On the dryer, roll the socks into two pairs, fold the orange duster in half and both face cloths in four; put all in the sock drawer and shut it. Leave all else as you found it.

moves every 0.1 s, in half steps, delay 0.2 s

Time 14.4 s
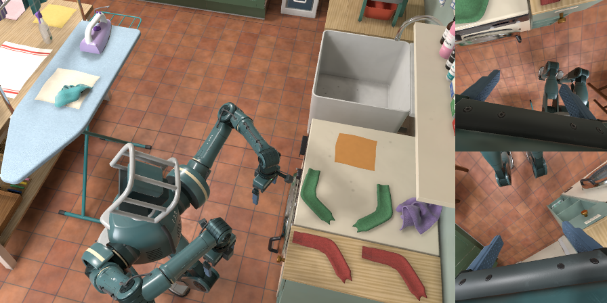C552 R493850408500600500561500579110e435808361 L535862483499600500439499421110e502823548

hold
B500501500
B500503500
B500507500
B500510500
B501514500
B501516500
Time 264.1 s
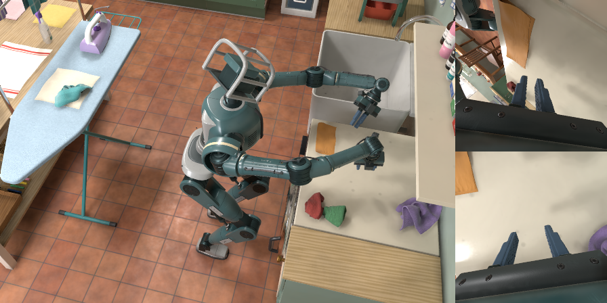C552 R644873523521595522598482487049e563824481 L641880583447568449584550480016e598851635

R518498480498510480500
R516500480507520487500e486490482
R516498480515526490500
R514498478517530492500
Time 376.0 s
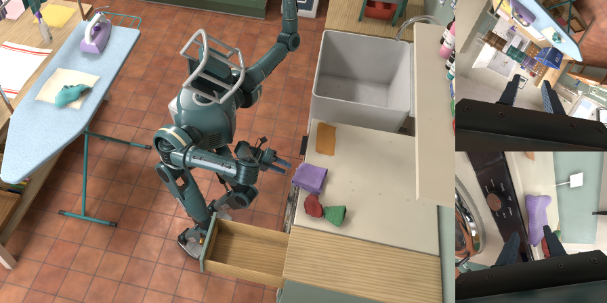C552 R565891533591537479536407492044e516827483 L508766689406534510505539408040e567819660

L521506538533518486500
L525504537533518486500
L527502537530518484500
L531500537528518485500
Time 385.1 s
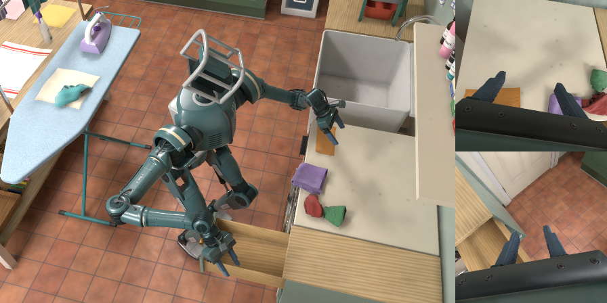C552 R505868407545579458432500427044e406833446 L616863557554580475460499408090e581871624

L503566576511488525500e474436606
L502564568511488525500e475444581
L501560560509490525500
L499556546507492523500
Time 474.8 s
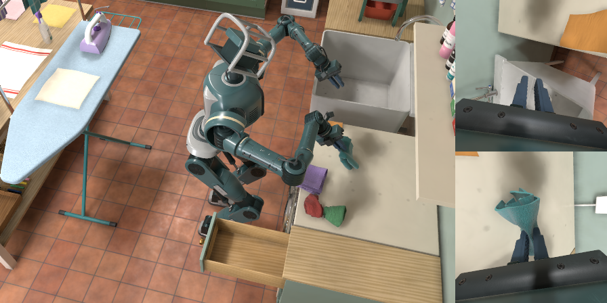C552 R621877552569571484569430483010e555834491 L625858627566572481431569520013e565832709

B460508500
B475505500
hold
hold
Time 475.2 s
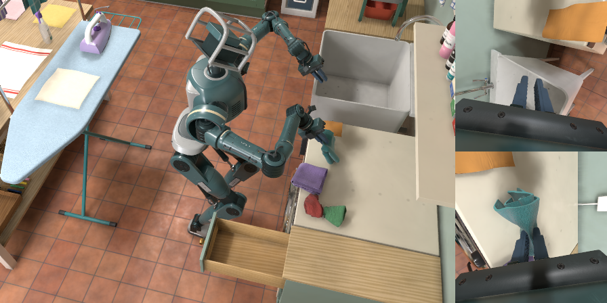C552 R605876560569571484569429483010e540834498 L608857634567572480431570520013e549832716

hold
hold
hold
hold
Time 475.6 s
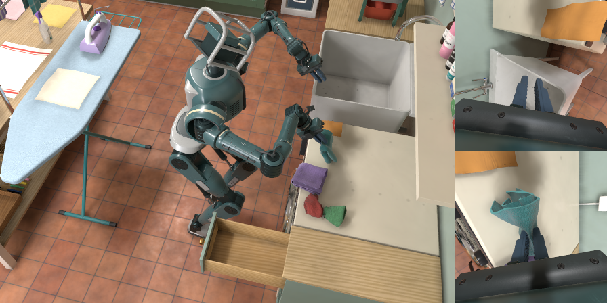C552 R605877559569571484569430483010e540834498 L609857634567572480431570520013e550833716

hold
R498504500500500496500
R494508503497500492500
R490512503497500488500
R489514505496500486500
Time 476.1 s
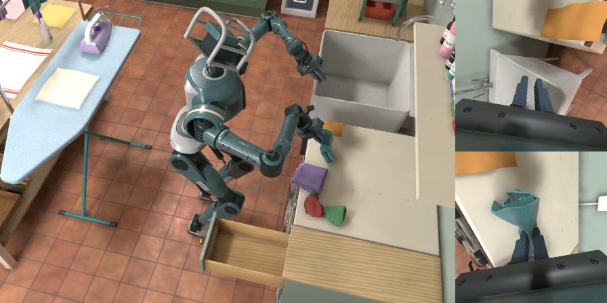C552 R605877559570570484568429483010e540834498 L609857634567572480431570520013e550832716

R487518506496498484500
R487518506496498482500
R485520506496500482500
R485518506496500484500
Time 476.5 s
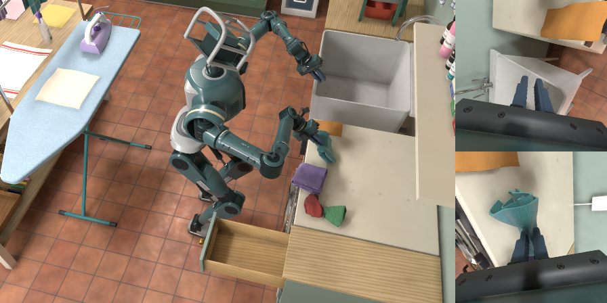C552 R602881560576562483560422486009e540838498 L609857634567572480431570520013e550832716

R485518506496500484500
R485514506496500486500
R489512505497500488500e507502511
R493508505497500492500e507494507
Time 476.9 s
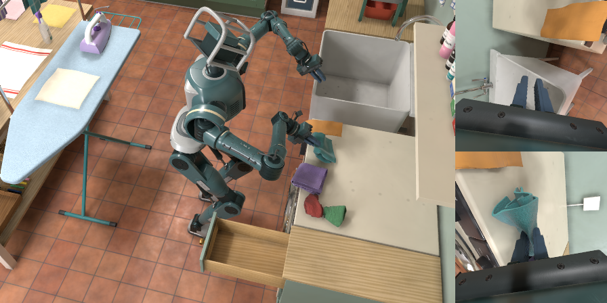C552 R599885561583552481551415488009e541842499 L609857634567572480431570520013e550832716

R496504502e505494507
hold
hold
hold
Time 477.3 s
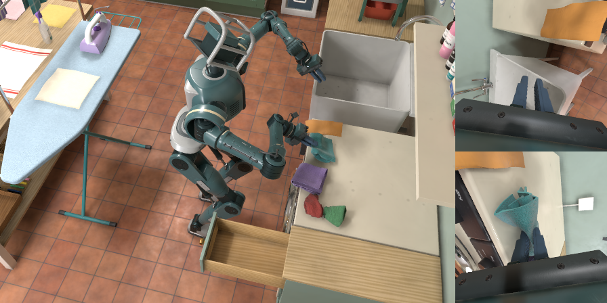C552 R598886562585549480547413489009e542841500 L609857634567572480431570520013e550832716

hold
hold
R502498498
hold
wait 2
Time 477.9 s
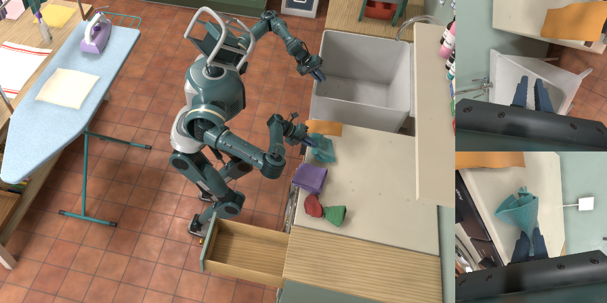C552 R598886562585549480547413489009e542841500 L609857634567572480431570520013e550832716

R498502500500500496500e502496502
R494504503499500494500e505492505
R491506505499500492500e510486515
R487510506497500492500e512484519
R485514508497500490500e519474528
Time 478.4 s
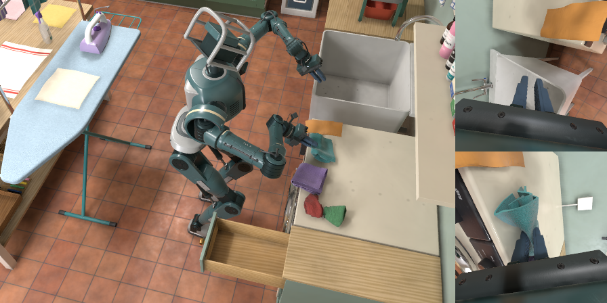C552 R597886562586546480545411489009e543839502 L609857634567572480431570520013e550832716

R485512508499500488500e523454540
R483512506497500488500e524452548
R484512504497500488500e522456552
R484512504497500488500e520466552
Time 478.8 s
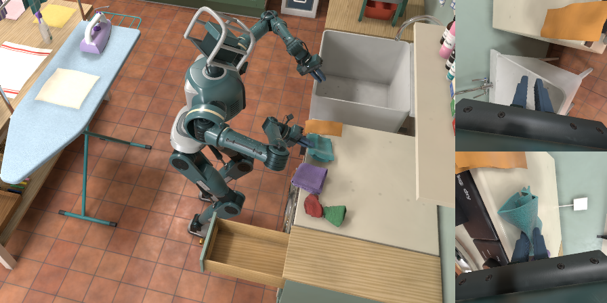C552 R594889563590539480538408491009e547831510 L609857634567572480431570520013e550833716

R484512504497500488500e518476552
R484512504497502488500e516490552
R486510504499502490500e513492543
R490508503499500492500e508498537
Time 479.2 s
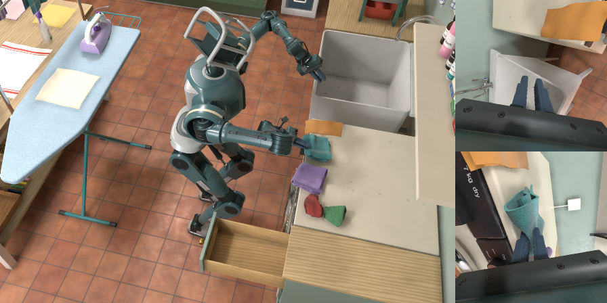C552 R591892564593531479530405493009e551826521 L609857634567572480431570520013e550832716

R492504501499500494500e505498528
R496502500
R500502500498500498500
hold
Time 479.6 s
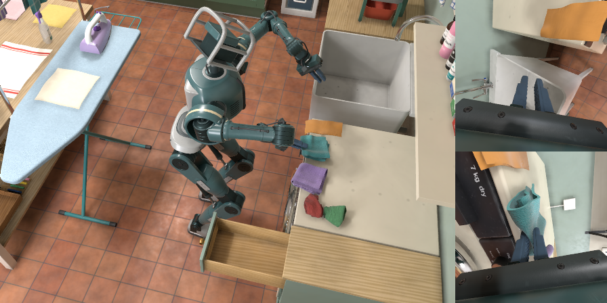C552 R588893565594526478525403494009e552825526 L609857634567572480431570520013e550833716

R500500500
hold
R500500500502500500537
R500500500
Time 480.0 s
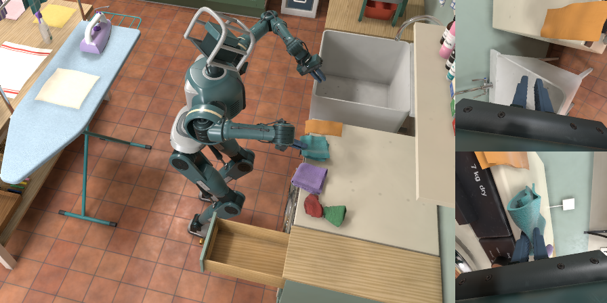C552 R589893565594526478525403495009e552825527 L609857634567572480431570520013e550833716

R500500500500500500500
hold
hold
hold
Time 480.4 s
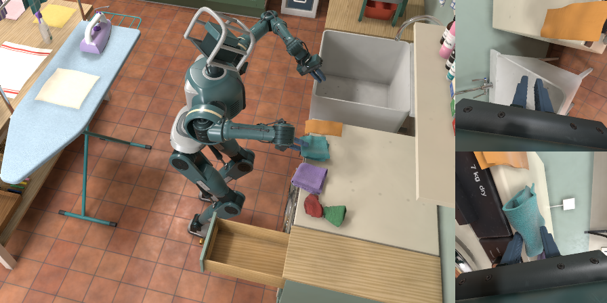C552 R589893565594526478525403494042e552826526 L609857634567572480431570520013e550833716

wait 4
R498500500
R494500503
R488500503
R482500504e502500516
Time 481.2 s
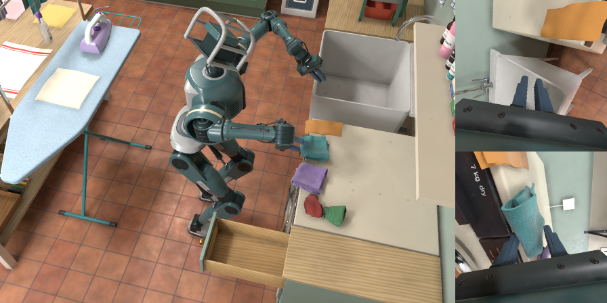C552 R588893565594526478525403494046e552826527 L609857634567572480431570520013e550833716

R476500505e503496524
R472498505e504488530
R471496507e504484534
R471496507e502488536
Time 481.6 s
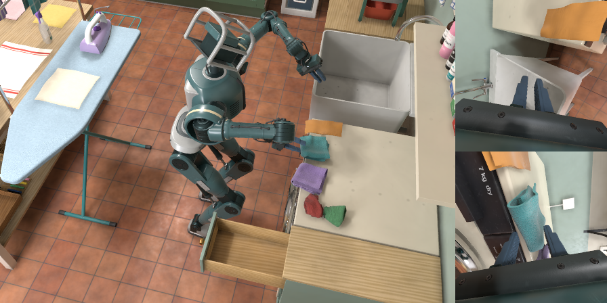C552 R583893566594526478525403494046e553825531 L609857634567572480431570520013e550833716

R474496505e502490530
R478496505e501494522
R484496504e500492518
Re499494512
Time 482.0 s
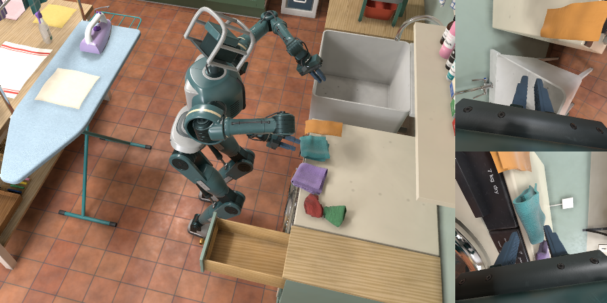C552 R578892567594525479525403494046e553822537 L609857634567572480431570520013e550832716

hold
hold
R502498500500500504516
R502496502501498508500
